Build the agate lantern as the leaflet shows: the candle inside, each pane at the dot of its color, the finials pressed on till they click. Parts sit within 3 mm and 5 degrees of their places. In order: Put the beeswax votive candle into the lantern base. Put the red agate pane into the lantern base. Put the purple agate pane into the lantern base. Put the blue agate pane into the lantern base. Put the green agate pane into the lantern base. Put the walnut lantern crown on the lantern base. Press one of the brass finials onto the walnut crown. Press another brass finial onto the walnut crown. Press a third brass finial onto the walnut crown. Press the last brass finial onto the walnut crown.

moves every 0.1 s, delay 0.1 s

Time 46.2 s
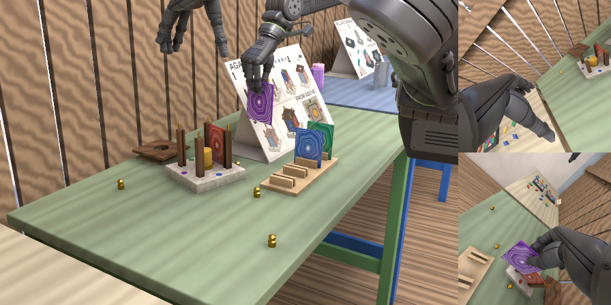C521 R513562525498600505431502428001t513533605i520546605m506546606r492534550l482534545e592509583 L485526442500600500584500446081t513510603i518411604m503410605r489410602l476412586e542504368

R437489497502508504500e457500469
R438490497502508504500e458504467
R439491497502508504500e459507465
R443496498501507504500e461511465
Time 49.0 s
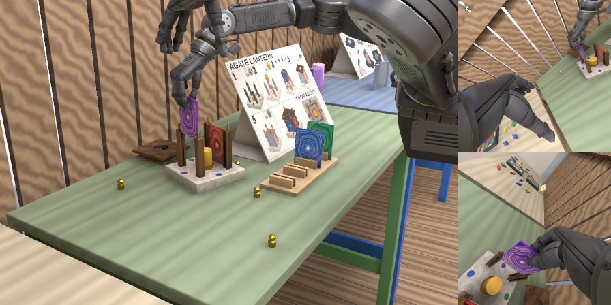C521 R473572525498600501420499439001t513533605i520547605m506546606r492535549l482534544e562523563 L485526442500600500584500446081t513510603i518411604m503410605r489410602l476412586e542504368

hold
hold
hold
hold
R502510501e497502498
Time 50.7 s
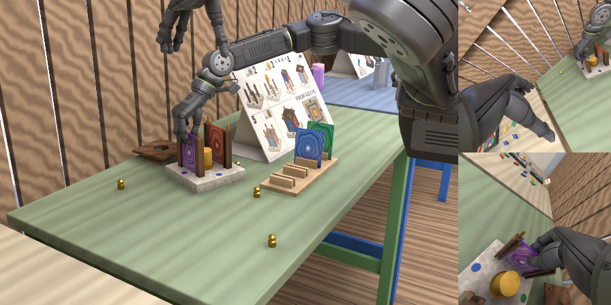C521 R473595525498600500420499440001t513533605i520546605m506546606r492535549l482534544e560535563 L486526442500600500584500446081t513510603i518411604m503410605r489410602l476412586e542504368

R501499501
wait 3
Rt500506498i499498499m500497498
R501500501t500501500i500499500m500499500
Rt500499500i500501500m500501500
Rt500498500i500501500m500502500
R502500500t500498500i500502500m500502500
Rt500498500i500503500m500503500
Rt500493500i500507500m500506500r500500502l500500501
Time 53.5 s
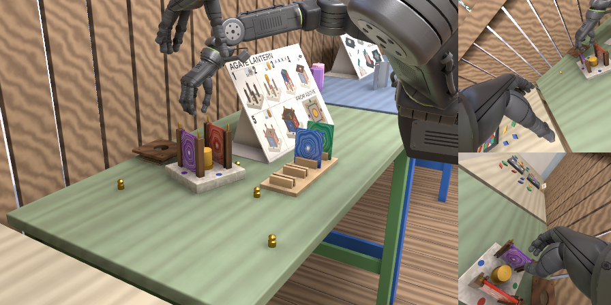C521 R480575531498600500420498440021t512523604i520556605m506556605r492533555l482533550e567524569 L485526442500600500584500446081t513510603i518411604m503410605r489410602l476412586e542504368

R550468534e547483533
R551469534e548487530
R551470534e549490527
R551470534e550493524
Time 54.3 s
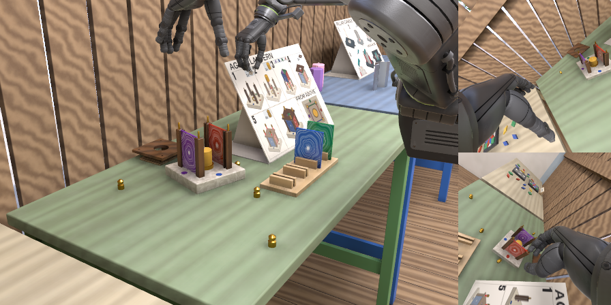C521 R514553554498600500420498441021t512523604i520556605m506556605r492533555l482533550e601515590 L485526442500600500584500446081t513510603i518411604m503410605r489410602l476412586e542504367

R550470534
R550470533e544504506
R550470534e542503503
R551470533
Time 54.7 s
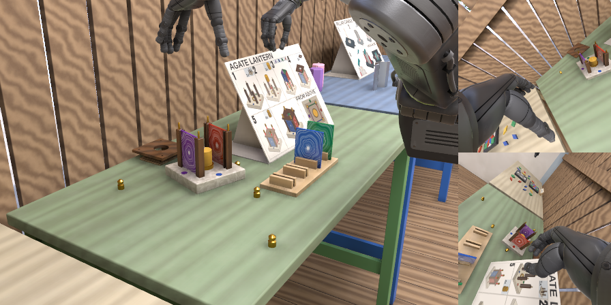C521 R531543566498600500420499441021t512523604i520556605m506556605r492533555l482533550e618517594 L485526443500600500584500446081t513510603i518411604m503410605r489410602l476412586e542504368

R550470533500501498500
R547472531e532505499
R543474529e532490493
R538477525e532476487
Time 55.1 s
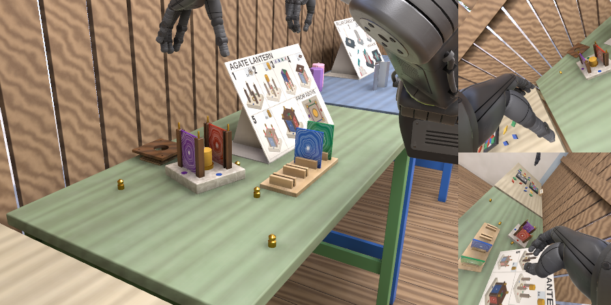C521 R548533577499600500419499441021t512523604i520556605m506556605r492533555l482533550e632519594 L486526443500600500584500446081t513510603i518411604m503410605r489410602l476412586e542504368

R532480521e529470483
R522486514e520476486
hold
hold
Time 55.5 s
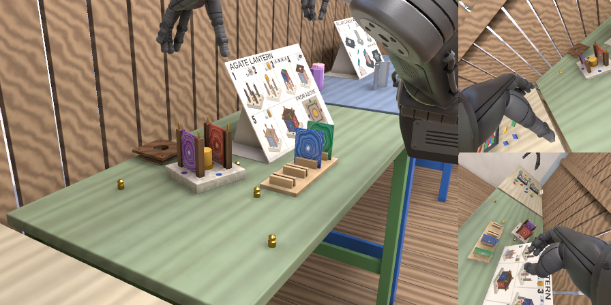C521 R558527584499600500419499441021t512523604i520556605m506556605r492533555l482533550e642512590 L486526442500600500584500446081t513510603i518411604m503410605r489410602l476412586e542504368

hold
hold
R502499499
hold
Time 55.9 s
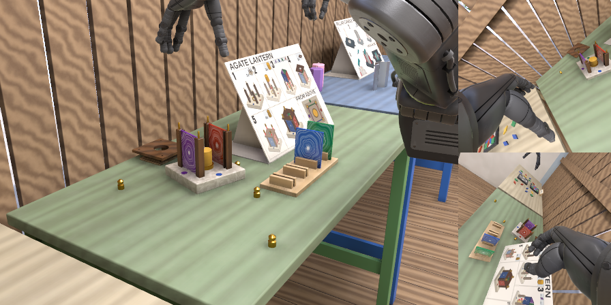C521 R558527585500600500419500441021t512523604i520556605m506556605r492533555l482533550e643510589 L485526443500600500584500446081t513510603i518411604m503410605r489410602l476412586e542504368

hold
Li501500500r500507501l500501501
Lm501500500r500532497l501517506
Li502500500r501553476l505544499
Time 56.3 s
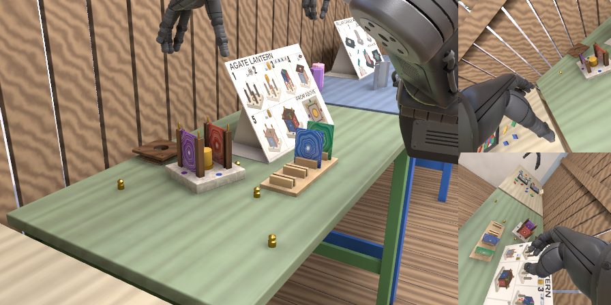C521 R558527584500600500419500441021t512523604i520556605m506556605r492533555l482533550e643510589 L486526443500600500584500446081t513510603i518411604m503410605r489414603l476413586e542504368

Lm502500500r502546460l506553476
Lr501523459l504535460
Ll502513468
Ll500500485
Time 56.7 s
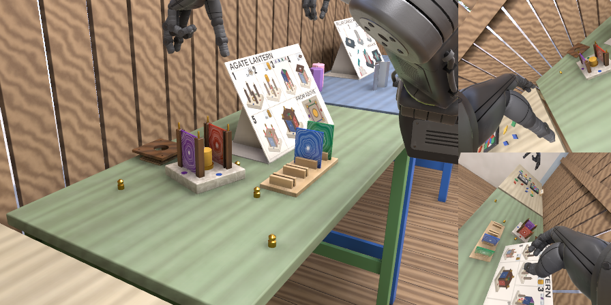C521 R558527584500600500419500441021t512523604i520556605m506556605r492533555l482533550e643510589 L486526443500600500584500446081t513511603i520411604m505410605r491466561l482468559e542504368

Lr500499497l501500497
L501500499r500500498l500500498
L499501496502500500500
L497504491505499499500
L493508485508499497500l500499499e500522488
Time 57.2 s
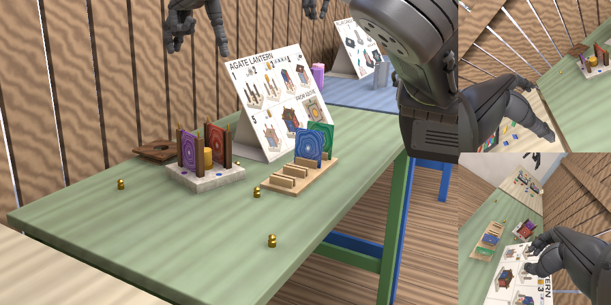C521 R558527585500600500419500441021t512523604i520556605m506556605r492533555l482533550e643510589 L485526442500600500584500446081t513511603i520411604m505410605r491466556l482468551e542504367

L490514482512499495500e499532485
L487520482515501494500e497540485
L485527487518503493500e492553486
L485534498520506493500e485563492
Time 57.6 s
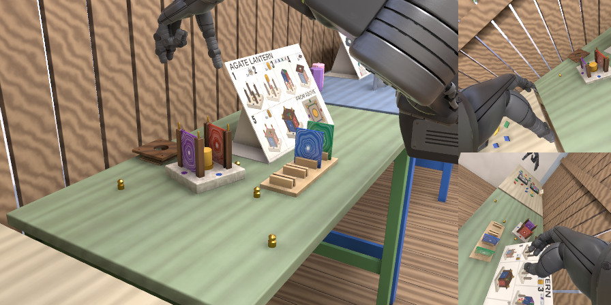C521 R558527584500600500419500441021t512523604i520556605m506556605r492533555l482533550e643510589 L482531437505599513585503447081t513511603i520411604m505410605r491466555l482467550e542515362

L486540515522510492500e478570501
L490542536522515492500e468573514
L496541559522520492500e460570530
L506533585520526495500e451563547
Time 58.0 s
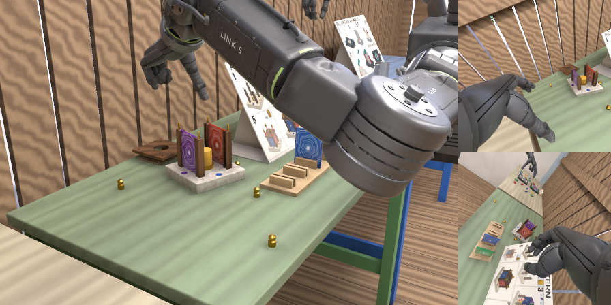C521 R558527584500600500419500441021t512523604i520556605m506556605r492533555l482533550e643510589 L477544441517591537579510440081t513511603i520411604m505410605r491466555l482467550e535538362

L519524607517532498500e445551564
L536513623514536502500e443535579
L555503630510539506500e445516591
L573496628506541511500e452497597
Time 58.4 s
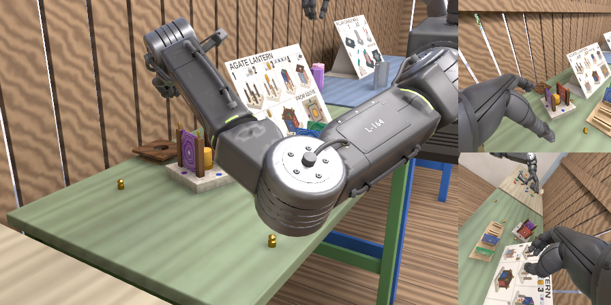C521 R558527584500600500419500441021t512523604i520556605m506556605r492533555l482533550e643510589 L482553475537581546554522419081t513511603i520411604m505410605r491466555l482467550e516558382

L588494619502541516500e461480601
L596497604498540520500e473466600
L598503586495537523500e485456596
L593511567494534525500e496449586
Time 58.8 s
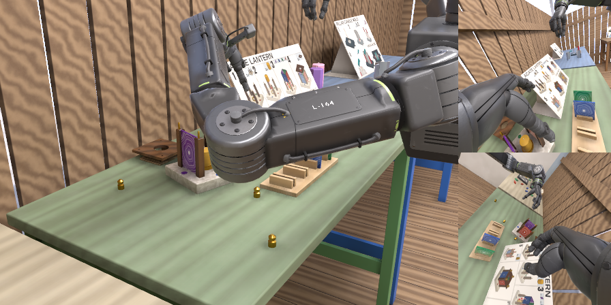C521 R558527585500600500419500441021t512523604i520556605m506556605r492533555l482533550e643510589 L509553518542586528504528404081t513511603i520411604m505410605r491466555l482467550e501553417

L583518550493529526500e506449576
L569523535493525526500e513451564
L554523523493520524500e517456553
L539522514494516520500e517464540
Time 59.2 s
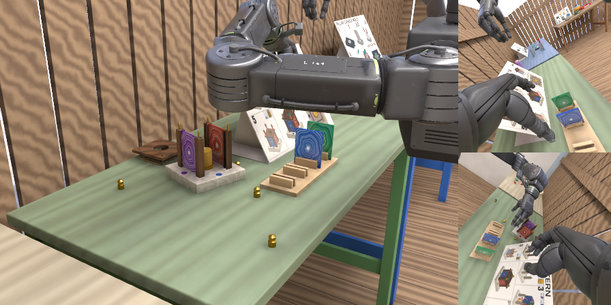C521 R558527585500600500419500441021t512523604i520556605m506556605r492533555l482533550e643510589 L539559538520598506461514409081t513511603i520411604m506410605r491466555l482467550e501536445

L526518508495512516500e515473529
L515512504497507511500e511483519
L508506501498504506500e506492510
hold
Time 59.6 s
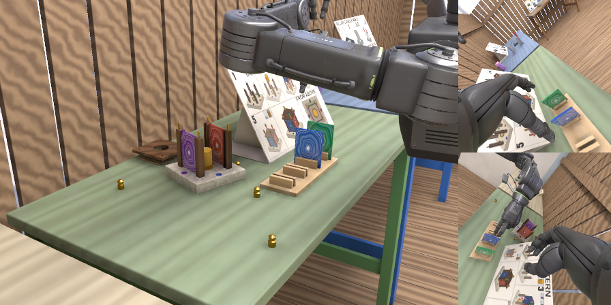C521 R558527585500600500419500441021t512523604i520556605m506556605r492533555l482533550e643510589 L549566542500600497445497416081t513511603i520411604m506410605r491466555l482467550e507525456

L501500498
hold
hold
hold
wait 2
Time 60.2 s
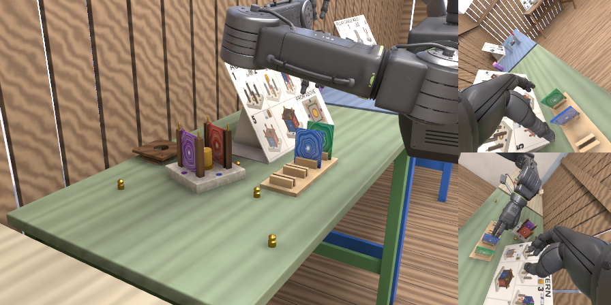C521 R558527585500600500419500441021t512523604i520556605m506556605r492533555l482533550e643510589 L549566543498600496444496417081t513511603i520411604m506410605r491466555l482467550e507524457

L499500497
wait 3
L501499498
hold
L501501498t500497501i500505501m500503500
L501510498t500492501i500511501m500508500
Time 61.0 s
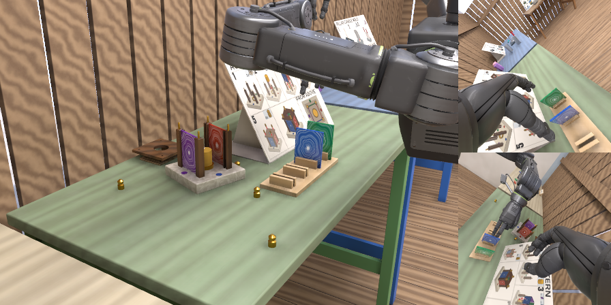C521 R558527585500600500419500441021t512523604i520556605m506556605r492533555l482533550e643510589 L549567542498600496444496417081t513511603i520411604m506410605r491466555l482467550e507524457

L501521498t500488501i500514501m500512500
L501531498t500488500i500512500m500512500
L501537498501500500500t500489500i500511500m500512500
L500537498t500488500i500511500m500512500e498517501
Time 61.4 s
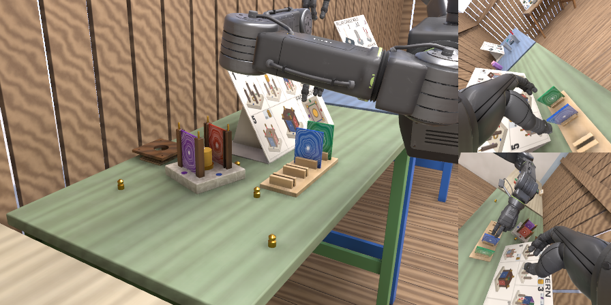C521 R558527585500600500419500441021t512523604i520556605m506556605r492533555l482533550e643510589 L549573542498600496444496417063t513499605i520426606m505422605r491466555l482467550e506528457

L500534499t500486500i500511500m500512500
L501527499t500487500i500512500m500512500
L501520498t500489500i500506500m500511500
L501512498t500497500i500505500m500505500
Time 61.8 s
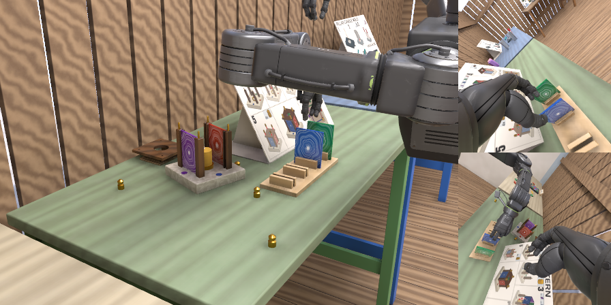C521 R558527585500600500419500441021t512523604i520556605m506556605r492533555l482533550e643510589 L549585542498600497444496417034t513484605i520439606m505437605r491466555l482467550e506533457

Lt500497500m500504500
Lt500498499i500504499m500502499
Lt501490497i499506498m500505498r500500498l500500498
Lt500499500i500501500m500501500r501500500l501500500
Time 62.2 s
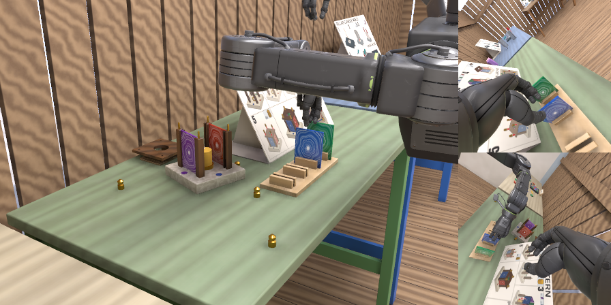C521 R558527585500600500419500441021t512523604i520556605m506556605r492533555l482533550e643510589 L549588542498600497444496417022t513479604i520444605m505444605r491466555l482467550e506535457

L501500499t500495499i500502500m500503500r500500499l501500499
L501506499t500492498i500504499m500504499r500500498l501500498
L502513500500499500500t500502501i500498501m500499501r500500501l500500501
L501520499i500496501m500497501l500500501
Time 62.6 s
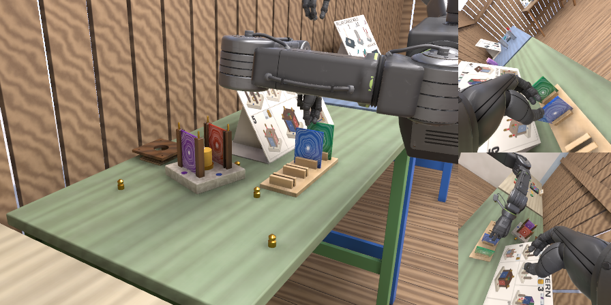C521 R558527585500600500419500441021t512523604i520556605m506556605r492533555l482533550e643510589 L549589542498600497444496417012t513472603i520448605m505447604r492466554l482467549e506535458

L501522499
L500520498
L500516498
L500510498
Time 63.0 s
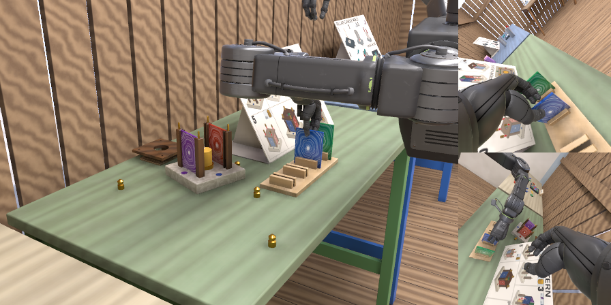C521 R558527585500600500419500441021t512523604i520556605m506556605r492533555l482533550e643510589 L550596542498600497445496417019t513476605i520445606m505445605r492466555l482467550e506539458

hold
hold
hold
Lt500496500i500504500m500503500
Lt500494500i500506500m500505500
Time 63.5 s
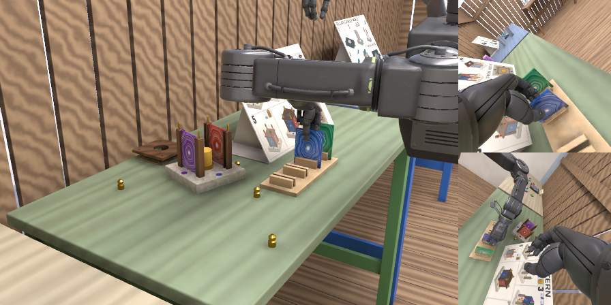C521 R558527585500600500419500441021t512523604i520556605m506556605r492533555l482533550e643510589 L550599542498600497445496417020t513477605i520444606m505445605r492466555l482467550e506541458

Li500506500m500505500
Lt500495500i500506500m500505500
Lt500495500i500506500m500505500
Lt500495500i500506500m500505500
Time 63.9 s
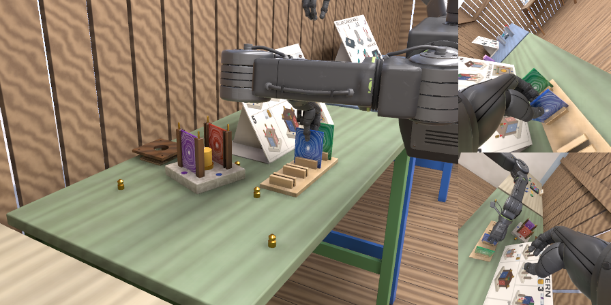C521 R558527585500600500419500441021t512523604i520556605m506556605r492533555l482533550e643510589 L550599542498600497445496417008t513471605i520451606m505450605r492466555l482467550e506541458

Lt500495500i500506500m500506500
Lt500498499i500503499m500502499
Lt500493497i499505498m500502498r500500499l500500499
Lt501489496i499504498m499502498r500500497l500500498
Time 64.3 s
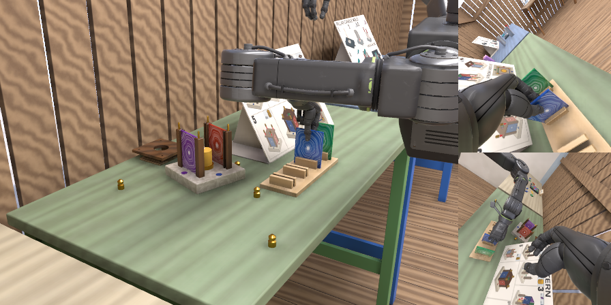C521 R558527585500600500419500441021t512523604i520556605m506556605r492533555l482533550e643510589 L550598542498600497445496417002t513470606i520456606m506455606r492466555l482467550e506541458

L500498498i499502498
L501491498t501490497l501500498e500494501
Re499499500 L500481499r500500498l501500498e500488500
L500468499500499499500e500482499
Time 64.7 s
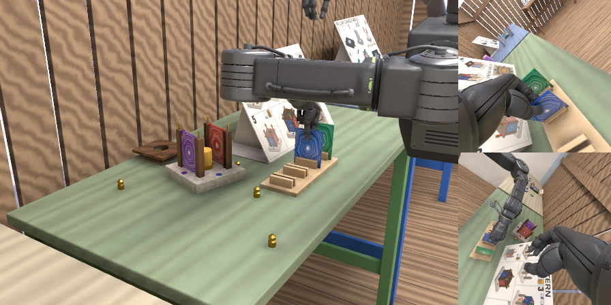C521 R558527585500600500419500441021t512523604i520556605m506556605r492533555l482533550e643510589 L549598542498600497445496417001t513470605i520457606m505455605r492466553l482467548e506540458

L498459498500496499500e499477495
L494454496500491499500r500500498l500500498
L490455494500485499500
L483459493500481498500
